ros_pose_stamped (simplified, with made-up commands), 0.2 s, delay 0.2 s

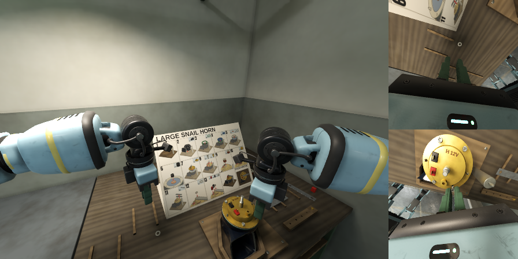R 504 -182 119, 0 1 -100, 80 -61 0, 8. L 535 141 141, 0 0 -100, -83 -56 0, 16. Base. Camera 219 0 468, 94 0 -34, 0 -100 0
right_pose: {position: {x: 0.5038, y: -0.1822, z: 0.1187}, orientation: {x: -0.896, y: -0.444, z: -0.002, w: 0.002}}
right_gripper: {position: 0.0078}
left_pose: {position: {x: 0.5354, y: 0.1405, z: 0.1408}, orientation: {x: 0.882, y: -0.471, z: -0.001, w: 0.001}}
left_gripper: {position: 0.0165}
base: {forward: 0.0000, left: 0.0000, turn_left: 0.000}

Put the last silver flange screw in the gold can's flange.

right_pose: {position: {x: 0.5040, y: -0.1819, z: 0.1120}, orientation: {x: -0.896, y: -0.444, z: -0.003, w: 0.003}}
right_gripper: {position: 0.0051}
